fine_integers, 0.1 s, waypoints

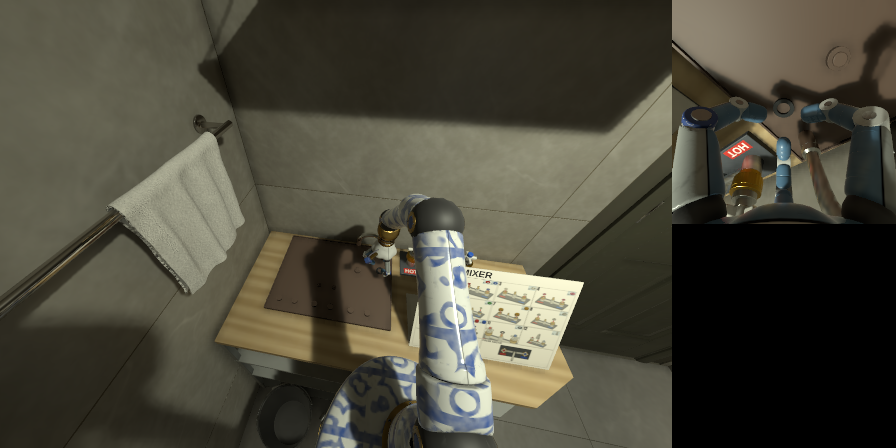R 587 89 53, -1 1 -100, 93 38 -1, 42, tips 0 -29 133, 25 14 133, -25 14 133. Base. Camera 20 165 833, 70 13 -71, 18 -98 0
58672,8879,5252,-17464,-25999,-5,4164,0,-2887,13272,2462,1442,13273,-2527,1435,13262,0,0,0

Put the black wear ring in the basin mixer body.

58904,8718,4852,-17396,-26048,-10,4238,0,-2882,13281,2491,1474,13299,-2557,1442,13275,5,-12,-7
